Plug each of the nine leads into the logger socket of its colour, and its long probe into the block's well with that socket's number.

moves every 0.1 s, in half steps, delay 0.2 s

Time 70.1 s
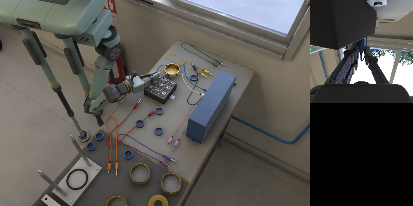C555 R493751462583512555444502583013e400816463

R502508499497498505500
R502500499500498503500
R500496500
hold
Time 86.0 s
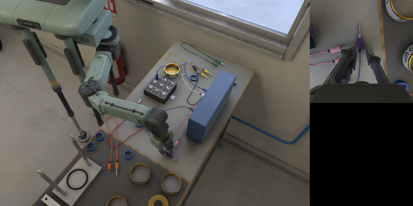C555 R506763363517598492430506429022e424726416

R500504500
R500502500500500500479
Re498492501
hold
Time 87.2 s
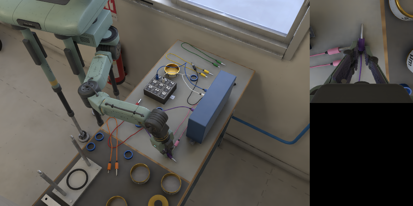C555 R506765363517598492430506429013e423728416

hold
hold
hold
R497468500
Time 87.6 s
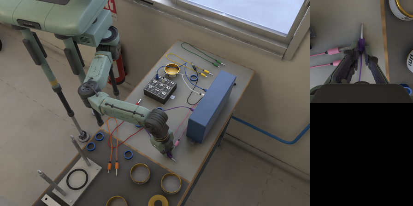C555 R506765363517598492430507429013e423728416

R493432498502502499500
R493410501506512492500
R493406501513522484500e502462509
R494402505516528481500e501460510
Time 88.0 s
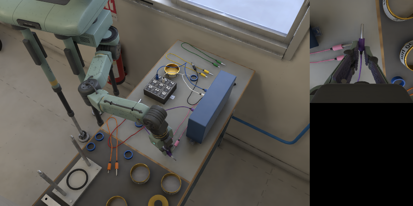C555 R505755363518598493429508430013e424725417

R493404511518528482500e502464512
R494408521518528482500e498468510
R493408529521528482500e492470512
R494414536520526483500e488472510
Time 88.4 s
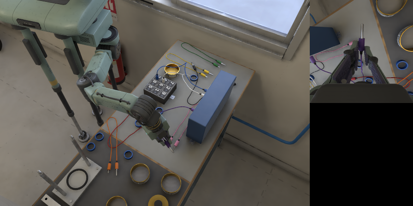C555 R504735364531595500419526448013e425716419

R495416544523526483500e483474511
R496418548524526485500
R496416551525526484500
R497420552524524485500
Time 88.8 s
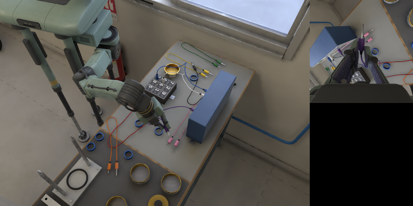C555 R502713374545589508415545474013e421709422

R500424555527524485500e481480511
R512432566528522487500e479482513
R523448573528522487500
R533470579529522488500
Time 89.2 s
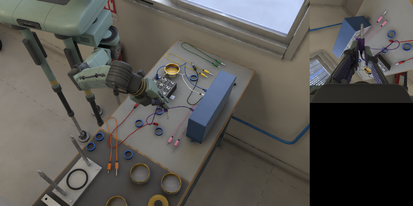C555 R502698385555582514417556497013e418705424

R542484583531520487500e469522498
R547494583531520487500e473522496
R550498583532520488500e476522497
R549502582532518488500e480522496
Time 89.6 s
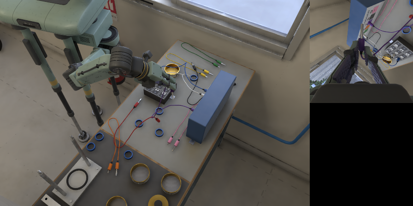C555 R510692403565573521424561522013e413706424

R547504583533516490500e479524497
R544512583533516490500e480526496
R542524583535516489500e475532495
R533540579536516490500
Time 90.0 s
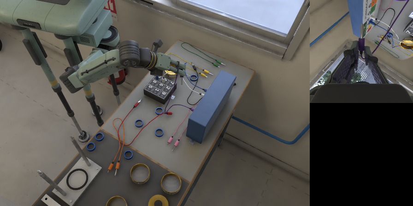C555 R520692421574562528434558547013e408710424

R524550574535514491500
R514560569535512491500
R502568567538510492500e453558503
R474564553538510492500
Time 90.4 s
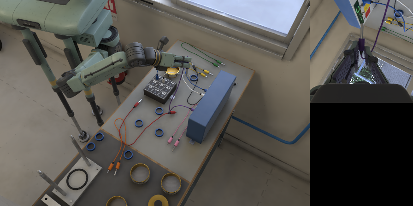C555 R527703440582547534445545570013e400721423

R447554540536510493500
R424542522537508494500
R414536507537504494500
R425548498536504496500e432604547
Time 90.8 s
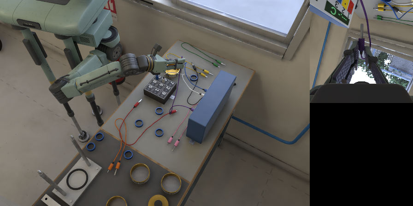C555 R517714449587531538453526585013e384737428

R443566498534502497500e443602551
R469586500527500498500
R497596503514500498500e492592531
R522582510e508560512
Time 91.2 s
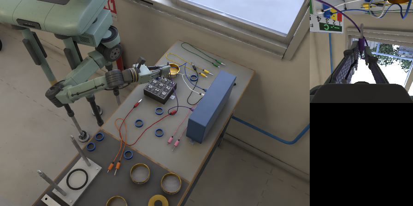C555 R505725449589519542456507589013e373755436

R536558517e516524494
R527530514e511502491
R510510505e505498496
hold
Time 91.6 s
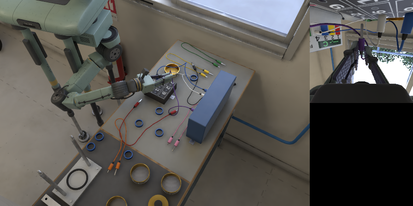C555 R510741452589517543456504589013e374769440

hold
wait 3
R500500497
hold
hold
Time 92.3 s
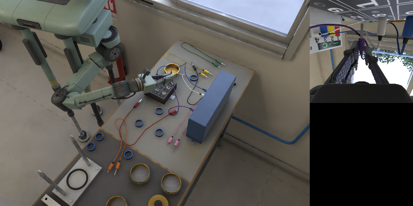C555 R510741452589517543456504590013e375769439

hold
R500504503503500500500
R500510503504500502500
R498514501
R499516498
